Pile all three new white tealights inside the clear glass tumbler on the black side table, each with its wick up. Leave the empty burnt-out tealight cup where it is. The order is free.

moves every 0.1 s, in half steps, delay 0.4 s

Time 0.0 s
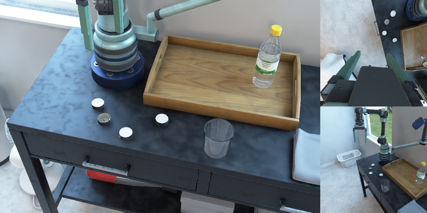C548 R471633419501599486559511580080

hold
R498510506502492501500
R494524515505482503496
R488544525508468506500
R484562535511452505496
R482574544514442505500
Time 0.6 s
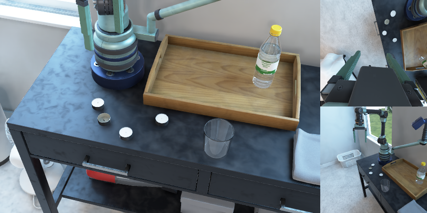C548 R471634419501599486559511580080

R479580549517440504497
R479582549516438501500
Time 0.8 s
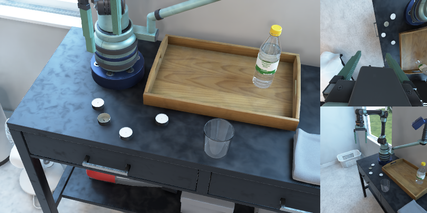C548 R470637421501599489551509586076

R479580549516438498497
R479582549517438497500
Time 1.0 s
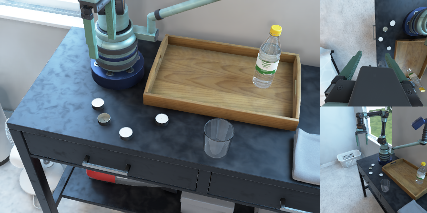C548 R467647427500600495527505596072

R478584550516438494496
R480584551516440491500
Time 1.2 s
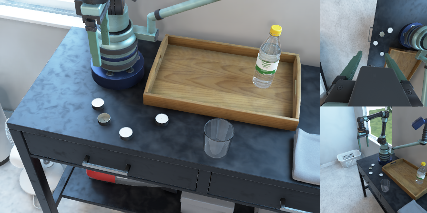C548 R465654431500600500510500600069

R482586551517440490497
R482584551516440487500
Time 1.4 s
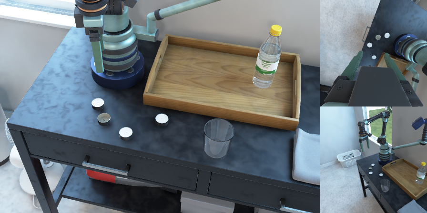C548 R462665438500600507480493598066

R482584551514442483497
R485586548513444480500
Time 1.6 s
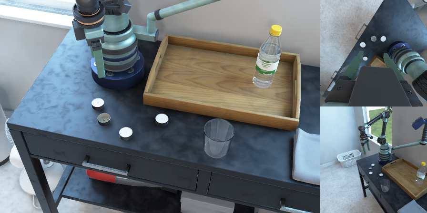C548 R460673442501599512463489592062

R487590544513446477500
R491588535510452478500
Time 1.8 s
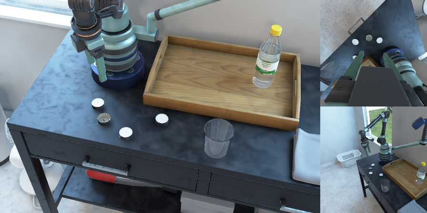C548 R458682448502598519443486581059

R496586524508458481500
R499570512506466485500
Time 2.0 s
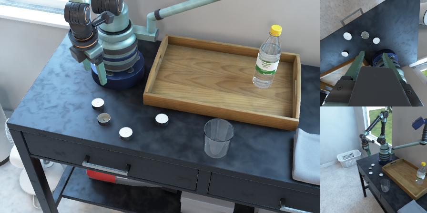C548 R456692454505597525426487566056

R501550506502476489500
R502526501501488496500
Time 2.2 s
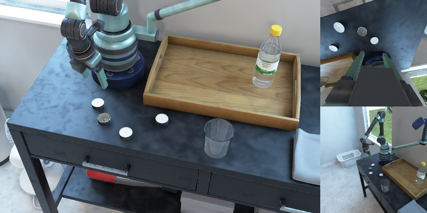C548 R454702459508595531413492549056

R501510498
hold
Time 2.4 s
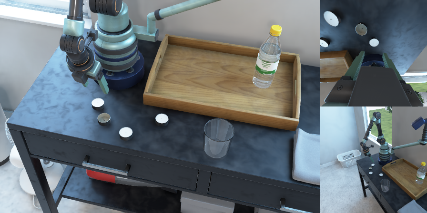C548 R453711461510593535407497535056

hold
R500500500
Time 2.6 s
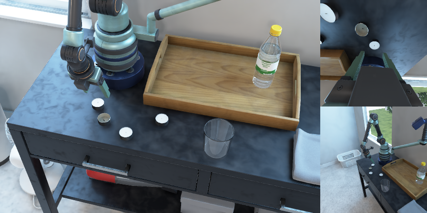C548 R453716462511592537404500528056

R498512499
R498526499
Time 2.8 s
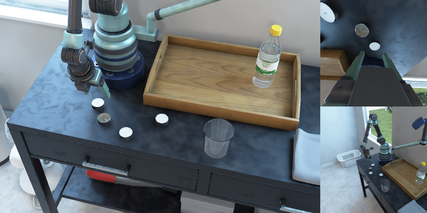C548 R454716461511592537404500528056

R498534499499502502500
R496536499497502501500
R497530501
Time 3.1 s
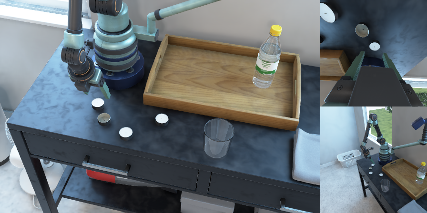C548 R454716461511592537404500528056

R500518500
hold
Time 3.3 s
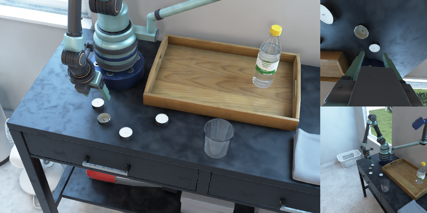C548 R453719461511592537404500528056

hold
R500500500500500500476
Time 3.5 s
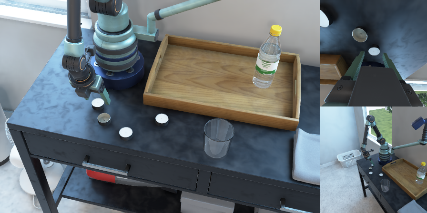C548 R453723461511593536404500529056

hold
hold
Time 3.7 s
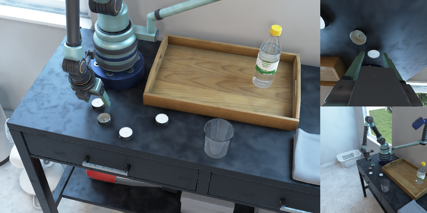C548 R453725461511593536404500529056

hold
R500496500
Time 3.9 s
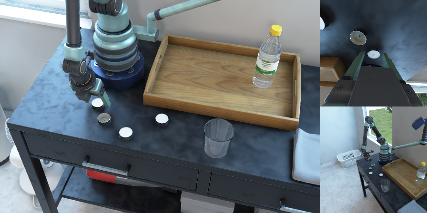C548 R453725461511593536404500529056

R500480500500502500494
R500460500500500500500
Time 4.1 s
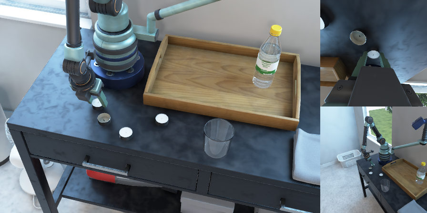C548 R453725461511593536404500529037

R504434498500498500500
R511414495500494500500
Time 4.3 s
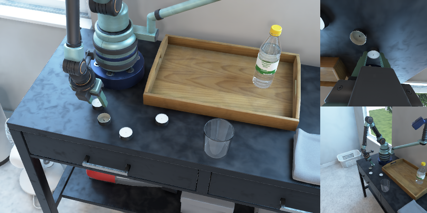C548 R453725461511593536404500529037

R521408490497484501500
R532414485497474501500
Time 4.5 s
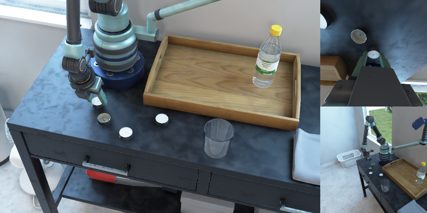C548 R453721461511593535404500529037

R541430482497470501500
R543450479496468499500
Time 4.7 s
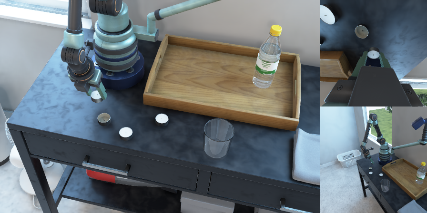C548 R454714461510593535404500528037

R546466475494466498500
R550476473494464498500
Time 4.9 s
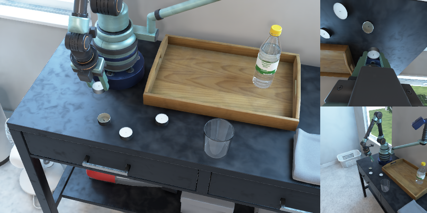C548 R458702459506594534402500518037

R553486471494466498500
R558494467492466497500
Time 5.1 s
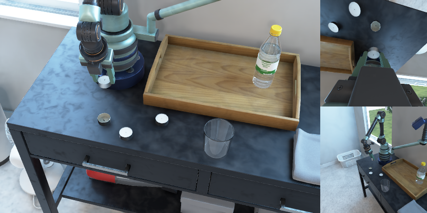C548 R462697457502594533400499509037

R563500463491466496500
R570502461491466496500
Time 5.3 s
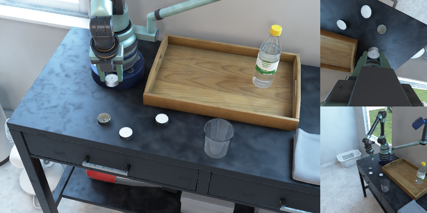C548 R468694454498595531400499496037

R578504456489468495500
R586506452489468495500
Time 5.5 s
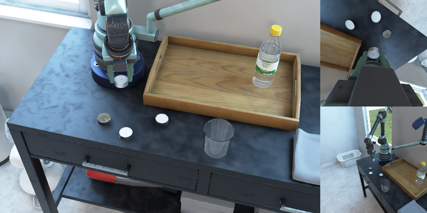C548 R475693451494596528402499483037

R587506450490472493500
R590506450488474492500
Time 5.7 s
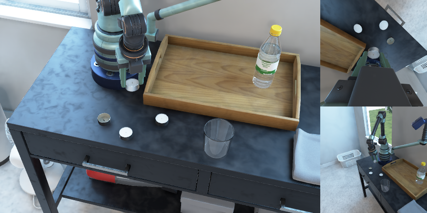C548 R483693448492597524405499470037

R594504450488478492500
R596504451488480492500
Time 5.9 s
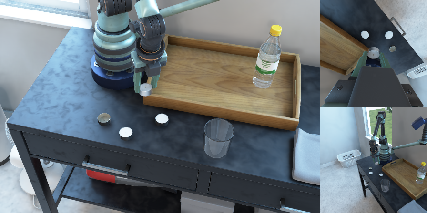C548 R492693443491598519409500459037

R595506453488482492500
R595506453490484490500
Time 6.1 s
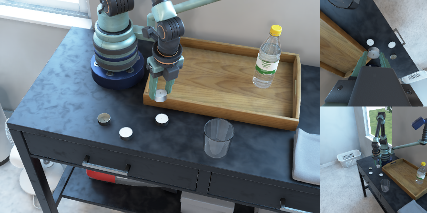C548 R502694438491598515414500449037

R594506455490486490500
R585508461491488492500
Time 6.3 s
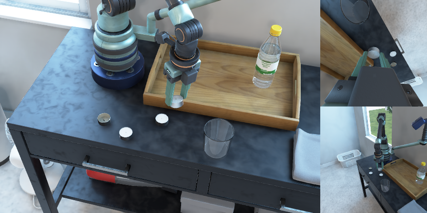C548 R515694432493599509419500441037

R562512472494492494500
R538516483495496497500
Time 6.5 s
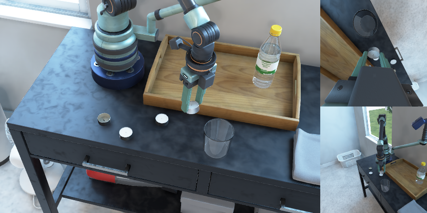C548 R523694428495600506422500437037

R518512491
hold
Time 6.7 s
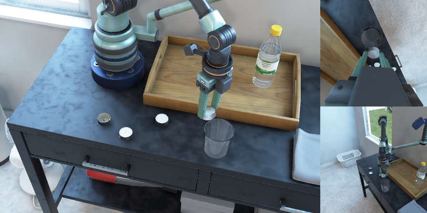C548 R533695423498600503425500434037

hold
hold
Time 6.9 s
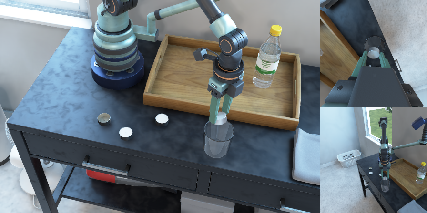C548 R539696421499600501427500432037

R495516497
R492534494500502500500
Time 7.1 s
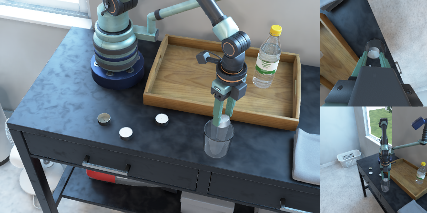C548 R540697420500600500427500432037

R493550496
R498560496
R501564498
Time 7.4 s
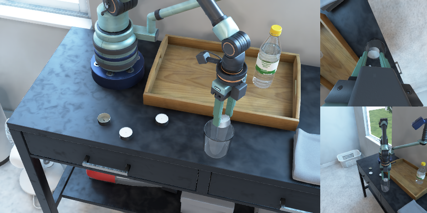C548 R540697420500600500427500432037

R500562500
R500552500
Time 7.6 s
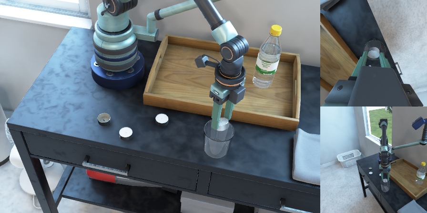C548 R539701420500600500427500432037

R500540500
R500526500
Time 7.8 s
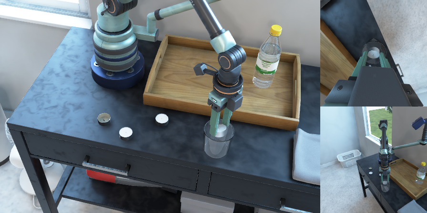C548 R539708419500600500426500432037

R500516500500500500510
R500506500500500500504
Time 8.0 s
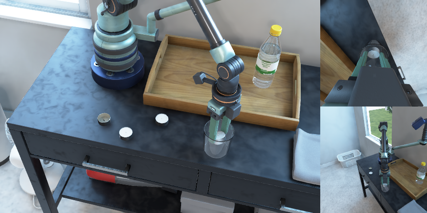C548 R539715419500600500426500432037

hold
hold
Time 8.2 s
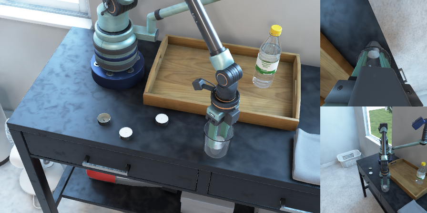C548 R539720419500600500426500432037

hold
hold
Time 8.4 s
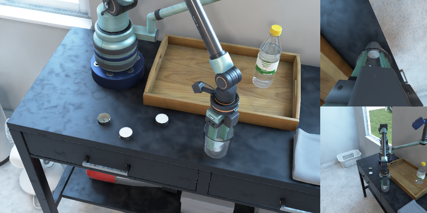C548 R539721419500600500426500432037

hold
R500500500500500500493
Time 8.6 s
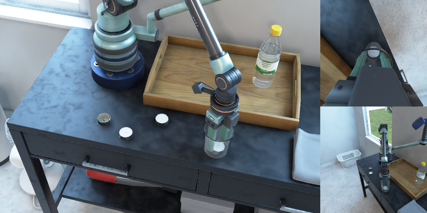C548 R539721419500600500426500432041

hold
hold
hold
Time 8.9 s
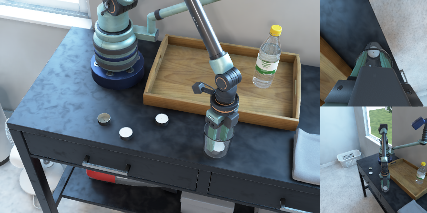C548 R539721419500600500426500432039

R500494500
R500486500
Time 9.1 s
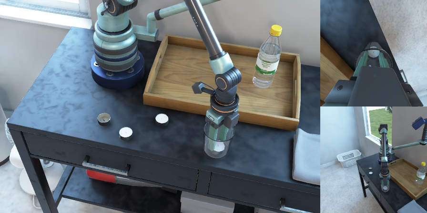C548 R539721419500600500426500432032

R500474500
R499458502
R499440502
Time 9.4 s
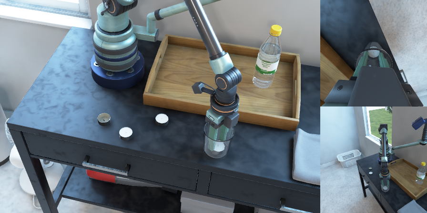C548 R539721419500600500426500432032

R500422500
R486420503500504500504
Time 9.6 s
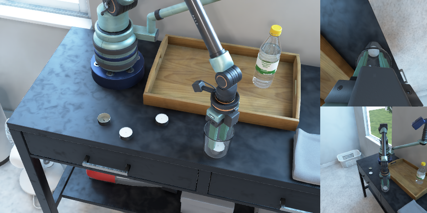C548 R539719419500600500426500432032

R460430509500508500500
R435454514500510500504
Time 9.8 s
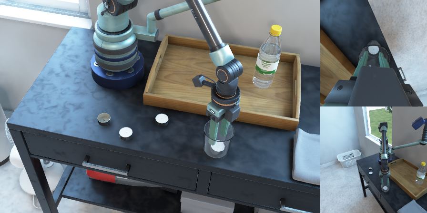C548 R539714419500600500426500432032

R417480516502514501500
R406496518502518501504
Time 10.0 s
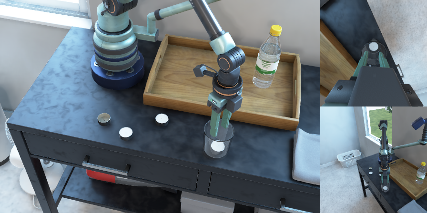C548 R539705419500600500426500433032

R402500520502522501500
R402502520500524500503
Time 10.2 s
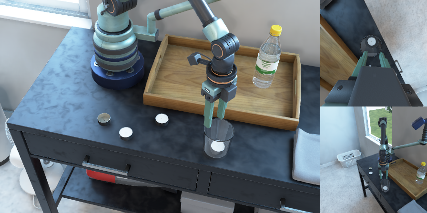C548 R533698421500600499424500435040

R404504520500524500500
R404506520502526501504
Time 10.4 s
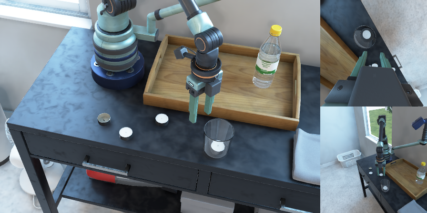C548 R520696423500600500419500442044

R404512520502528501500
R408526518502530501503
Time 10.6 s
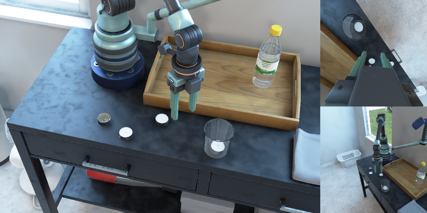C548 R512696425500600500415500447047

R411540517502530501500
R427554516500526500500
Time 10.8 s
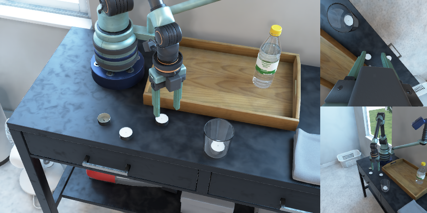C548 R499697428500600500409500458051

R449568511500518500500
R471564504500512500500
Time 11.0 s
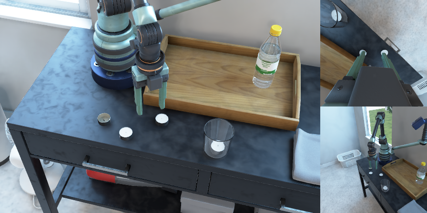C548 R491698429500600500406500465054

R486548503
R494528501
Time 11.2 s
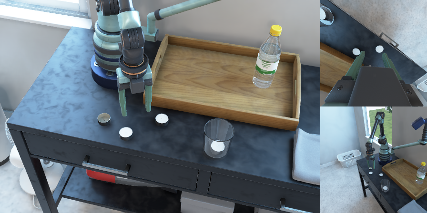C548 R482703431500600500403500476054

R500512500
hold
